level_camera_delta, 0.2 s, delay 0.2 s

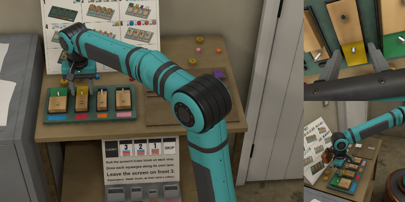R -248 1175 1292, 0 100 0, -100 0 -6, 51. Camera 1211, 0 69 73, 100 1 0

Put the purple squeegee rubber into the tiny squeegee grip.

R500494500500500500498
